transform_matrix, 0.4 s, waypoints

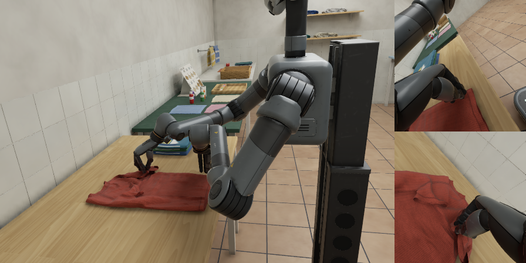R 637 -55 46, 5 3 -100, 93 37 6, 0, tips 14 38 124, 24 49 125, 6 53 125, -13 48 121. L 366 -80 43, 0 -1 -100, -15 99 -1, 0, tips 14 -46 124, 24 -50 125, 6 -51 125, -13 -48 121. Base. Camera 132 970 586, 23 -92 -33, -97 -22 -7
right matrix: -0.368 0.928 0.048 0.637 0.930 0.367 0.030 -0.055 0.010 0.056 -0.998 0.046; gripper: 0.000; thumb: 0.014 0.038 0.124; index: 0.024 0.049 0.125; middle: 0.006 0.053 0.125; ring: -0.013 0.048 0.121
left matrix: -0.989 -0.146 -0.001 0.366 -0.146 0.989 -0.006 -0.080 0.002 -0.006 -1.000 0.043; gripper: 0.000; thumb: 0.014 -0.046 0.124; index: 0.024 -0.050 0.125; middle: 0.006 -0.051 0.125; ring: -0.013 -0.048 0.121
base: 0.000 0.000 0.000

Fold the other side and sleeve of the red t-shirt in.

right matrix: -0.367 0.929 0.052 0.639 0.930 0.366 0.031 -0.055 0.010 0.060 -0.998 0.054; thumb: 0.023 0.078 0.104; index: 0.022 0.027 0.113; middle: 0.006 0.040 0.119; ring: -0.012 0.048 0.121
left matrix: -0.989 -0.148 0.000 0.366 -0.148 0.989 -0.007 -0.078 0.001 -0.007 -1.000 0.049; thumb: 0.016 -0.042 0.123; index: 0.024 -0.052 0.125; middle: 0.006 -0.052 0.125; ring: -0.013 -0.052 0.121
